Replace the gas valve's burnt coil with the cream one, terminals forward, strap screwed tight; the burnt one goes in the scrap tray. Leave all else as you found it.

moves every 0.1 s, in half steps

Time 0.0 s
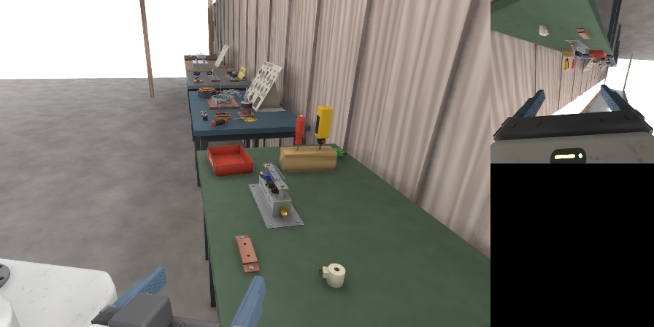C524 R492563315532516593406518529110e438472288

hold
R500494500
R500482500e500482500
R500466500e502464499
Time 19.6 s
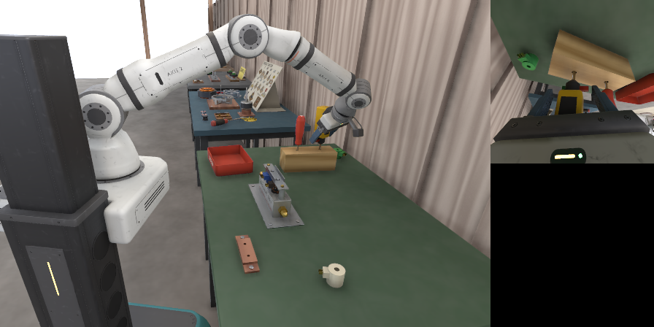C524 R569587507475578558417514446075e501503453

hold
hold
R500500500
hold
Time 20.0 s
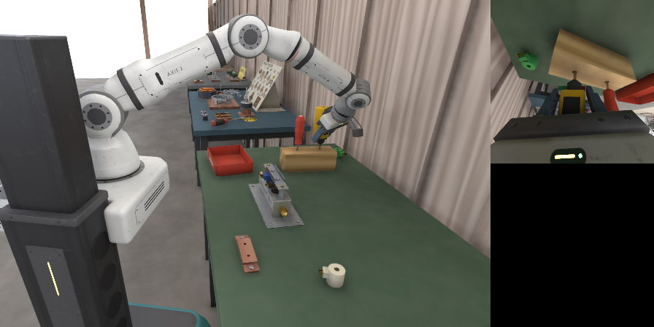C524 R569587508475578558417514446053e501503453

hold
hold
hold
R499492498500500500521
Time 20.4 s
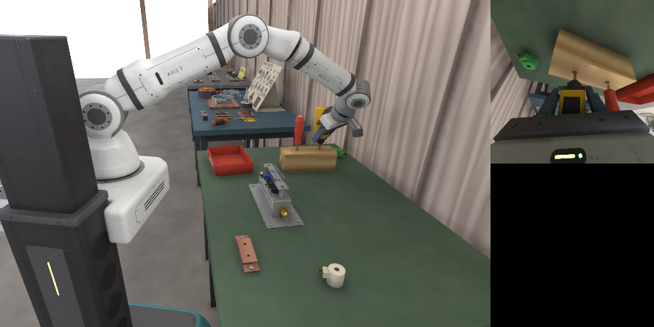C524 R569587508476577558417514446053e501503453

R499482498497500500500
R499466498489500495500
R500458500477498489500
R502452499459496481500
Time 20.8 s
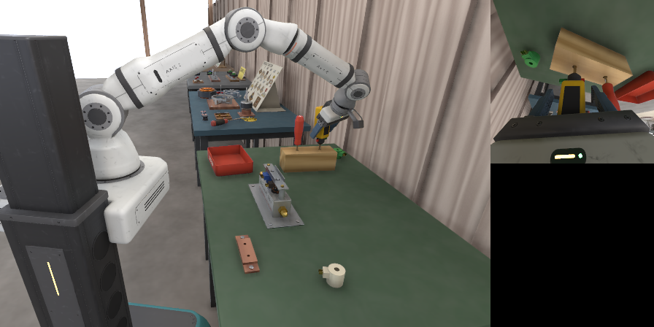C524 R569582507478582552418513445074e498498454

R504452495445496476500
R504450495437496472500
R505452494440496472500
R504460495452496478500
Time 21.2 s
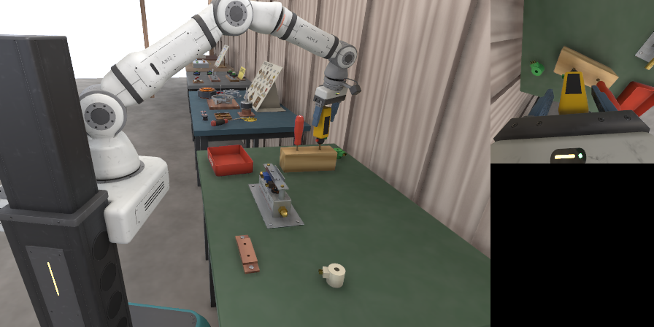C524 R569572507494599515421504439074e490489463

R504472495468498486500
R502486496482500493500
hold
hold
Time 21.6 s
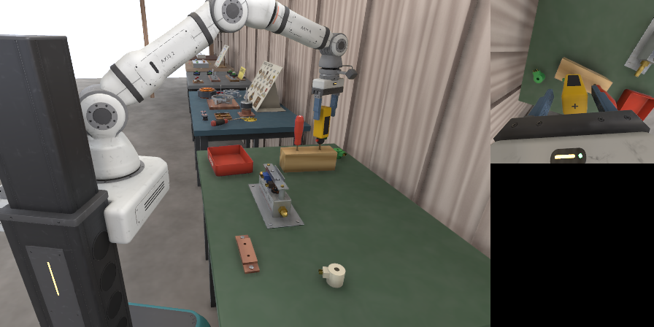C524 R569568506500600500422500438074e487488467

hold
R497512502500506500500
R494524505500514500484
R495528504
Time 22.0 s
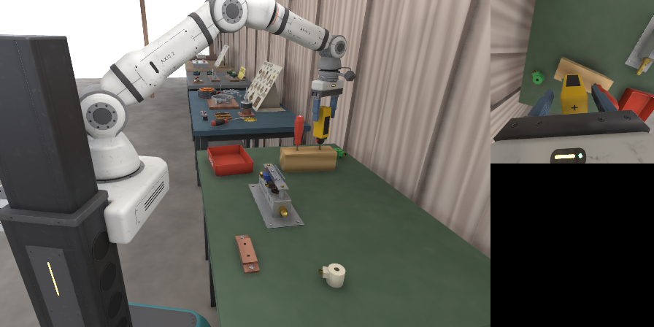C524 R569571506500600500419500441074e487489467

R498524501
R499516498
R500510500
R500504500
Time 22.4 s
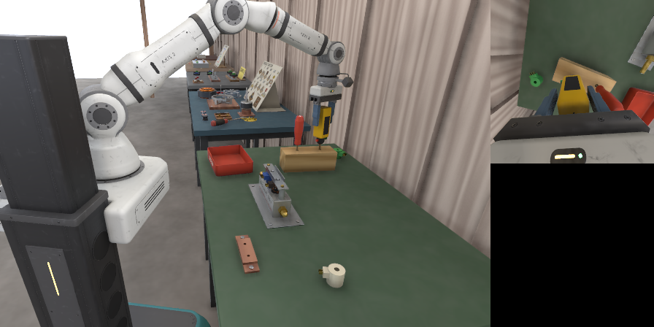C524 R569574506500600500418500443058e488489467

hold
R500500500500500500460
R500500500500500500460
R500500500500500500460
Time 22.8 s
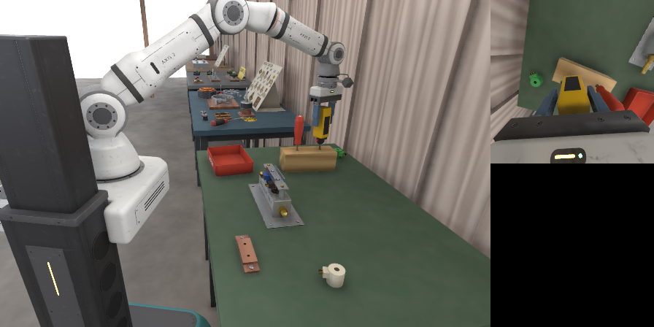C524 R569575506500600500418500443056e488490468

R500500500500500500460
R500500500500500500460
R500500500500500500490
R500500500500500500490
R500500500500500500490
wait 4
R500486500
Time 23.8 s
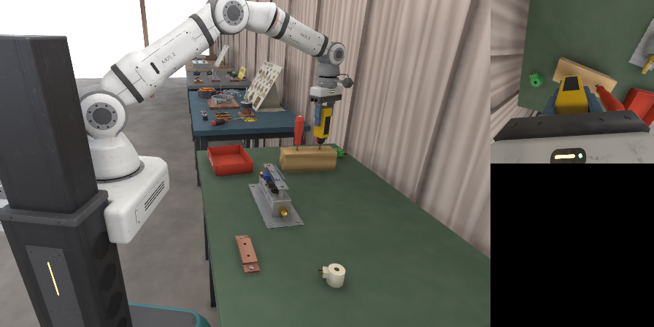C524 R569575506500600500418500443042e488490467

R498468501
R499438498
R499418498500502500500
R499406498
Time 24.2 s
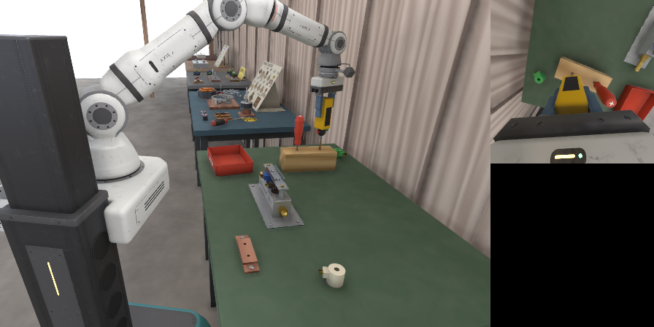C524 R569565506500600500418500443042e486487467

R495408494
R475418476500496500500
R455434456500494500500
R438448436500494500500
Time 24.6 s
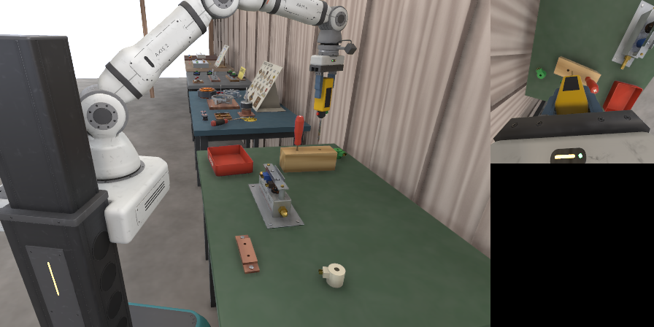C524 R564549502500600500419500441042e480478463

R430462428500494500500
R424478424500492503500
R422488424500490503500
R422498421500492503500
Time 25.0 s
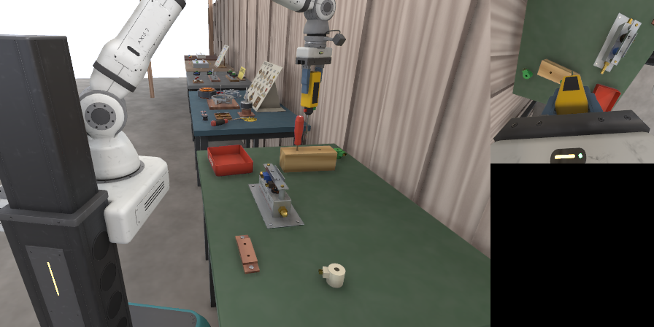C524 R550544487500600500422500437042e465463453

R421504419500492500500
R419506420500492500500
R419506420501490502500
R420506422500492503500
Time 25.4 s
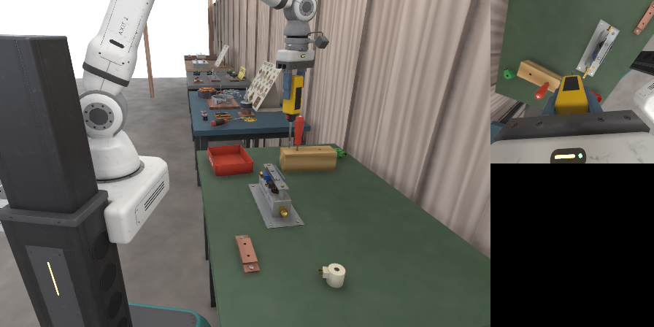C524 R534545470500600501426501433042e450454444

R427508424500492503500
R443506443498494501500
R462502461500496500500
R481500481
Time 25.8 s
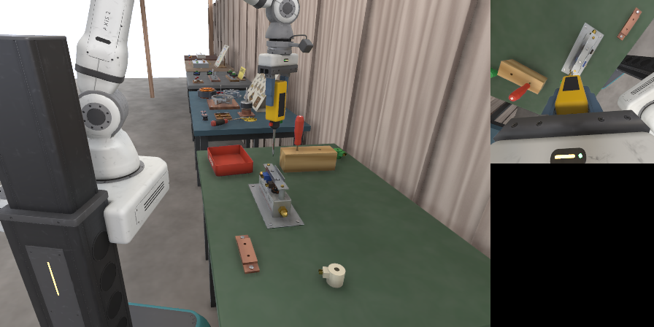C524 R522547458499600501429500429042e439449438

hold
hold
hold
hold
